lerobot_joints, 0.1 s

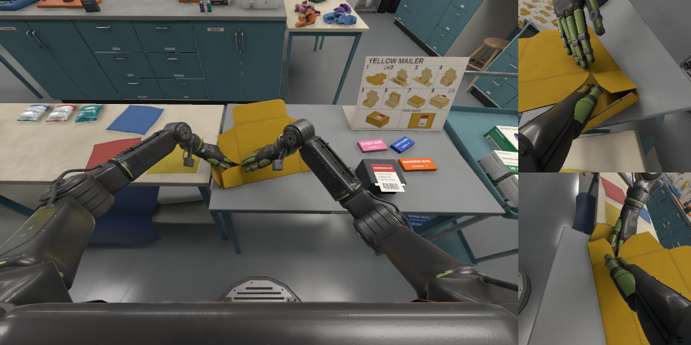R joints 39 12 -39 85 45 -83 -22, 495 -35 865, -7 -15 -99, 45 88 -17, 30, tips 55 104 74, 26 144 97, 4 153 102, -15 145 98, -40 123 85. L joints 56 30 -67 61 84 -61 -53, 551 178 806, -4 16 -99, -30 94 17, 30, tips 54 -105 74, 27 -144 96, 5 -155 99, -18 -145 98, -40 -122 85. Torso joints 470. Base. Head 0 54. Camera 92 0 1429, 59 0 -81, 0 -100 0
{"right_j1.pos": 39.4, "right_j2.pos": 12.4, "right_j3.pos": -39.4, "right_j4.pos": 85.3, "right_j5.pos": 44.7, "right_j6.pos": -83.4, "right_j7.pos": -22.4, "right_grip.pos": 31, "right_thumb_x.pos": 55.3, "right_thumb_y.pos": 103.8, "right_thumb_z.pos": 74.1, "right_index_x.pos": 26.3, "right_index_y.pos": 143.5, "right_index_z.pos": 96.6, "right_middle_x.pos": 4.4, "right_middle_y.pos": 153.4, "right_middle_z.pos": 102.4, "right_ring_x.pos": -14.9, "right_ring_y.pos": 144.6, "right_ring_z.pos": 98.4, "right_little_x.pos": -39.8, "right_little_y.pos": 123.1, "right_little_z.pos": 84.9, "left_j1.pos": 56.2, "left_j2.pos": 30.4, "left_j3.pos": -67.1, "left_j4.pos": 60.8, "left_j5.pos": 84.2, "left_j6.pos": -61.1, "left_j7.pos": -52.6, "left_grip.pos": 31, "left_thumb_x.pos": 54.3, "left_thumb_y.pos": -104.6, "left_thumb_z.pos": 74.2, "left_index_x.pos": 26.9, "left_index_y.pos": -143.5, "left_index_z.pos": 96.3, "left_middle_x.pos": 4.8, "left_middle_y.pos": -155.4, "left_middle_z.pos": 99.5, "left_ring_x.pos": -17.7, "left_ring_y.pos": -144.8, "left_ring_z.pos": 97.5, "left_little_x.pos": -39.5, "left_little_y.pos": -122.4, "left_little_z.pos": 85.4, "t1.pos": 469.9, "forward.pos": 0.0, "left.pos": 0.0, "turn_left.pos": 0.0, "pan.pos": -0.1, "tilt.pos": 54.1}

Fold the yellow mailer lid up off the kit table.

{"right_j1.pos": 37.2, "right_j2.pos": 15.7, "right_j3.pos": -37.4, "right_j4.pos": 92.6, "right_j5.pos": 46.9, "right_j6.pos": -85.7, "right_j7.pos": -21.3, "right_grip.pos": 31, "right_thumb_x.pos": 55.3, "right_thumb_y.pos": 103.7, "right_thumb_z.pos": 74.1, "right_index_x.pos": 26.7, "right_index_y.pos": 143.1, "right_index_z.pos": 97.1, "right_middle_x.pos": 4.2, "right_middle_y.pos": 153.1, "right_middle_z.pos": 102.8, "right_ring_x.pos": -21.9, "right_ring_y.pos": 145.6, "right_ring_z.pos": 97.4, "right_little_x.pos": -39.5, "right_little_y.pos": 122.5, "right_little_z.pos": 85.2, "left_j1.pos": 57.0, "left_j2.pos": 28.7, "left_j3.pos": -69.4, "left_j4.pos": 58.6, "left_j5.pos": 81.5, "left_j6.pos": -62.8, "left_j7.pos": -50.0, "left_grip.pos": 16, "left_thumb_x.pos": 56.6, "left_thumb_y.pos": -104.4, "left_thumb_z.pos": 74.3, "left_index_x.pos": 26.9, "left_index_y.pos": -143.4, "left_index_z.pos": 96.4, "left_middle_x.pos": -0.2, "left_middle_y.pos": -129.5, "left_middle_z.pos": 121.2, "left_ring_x.pos": -17.8, "left_ring_y.pos": -144.7, "left_ring_z.pos": 97.7, "left_little_x.pos": -39.5, "left_little_y.pos": -122.5, "left_little_z.pos": 85.3, "t1.pos": 469.6, "forward.pos": 0.1, "left.pos": 0.0, "turn_left.pos": 0.0, "pan.pos": -0.1, "tilt.pos": 54.1}
